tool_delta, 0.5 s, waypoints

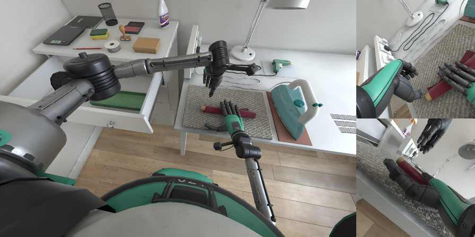R 222 558 288, -1 88 48, -3 -48 88, 95, tips 118 39 41, 26 144 96, 4 154 102, -18 145 97, -40 124 83. L 146 415 378, -5 99 -13, -30 -13 -94, 44, tips 15 -17 124, 21 -76 125, 4 -76 125, -12 -76 122, -28 -79 109. Base. Camera 534, -2 87 49, 100 2 0

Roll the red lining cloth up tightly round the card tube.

R498507508501500500499t500500500i500499501m500499501r500500500l501499502 L500500500500499501499t500500500i500499500m500500500r500500500l500501500 B500500500
